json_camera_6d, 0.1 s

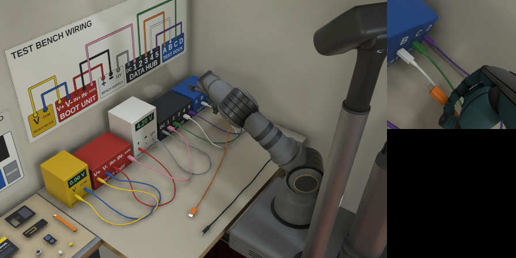R 93 -61 1632, -8 77 63, 64 -44 63, 0, tips 15 35 90, 16 46 91, 6 38 53. Base. Camera 995, 2 -80 -61
{"arm": {"position": [0.093, -0.061, 1.632], "rotation": [-0.767, -0.453, 0.456, 0.637, -0.442, 0.632], "gripper": 0.000, "thumb": [0.015, 0.035, 0.090], "index": [0.016, 0.046, 0.091], "middle": [0.006, 0.038, 0.053]}, "base": [0.000, 0.000, 0.000]}

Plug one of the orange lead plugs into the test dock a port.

{"arm": {"position": [0.073, -0.061, 1.649], "rotation": [-0.791, -0.418, 0.446, 0.609, -0.479, 0.632], "gripper": 0.000, "thumb": [0.019, 0.057, 0.073], "index": [0.021, 0.026, 0.075], "middle": [0.006, 0.037, 0.053]}, "base": [0.000, 0.000, 0.000]}
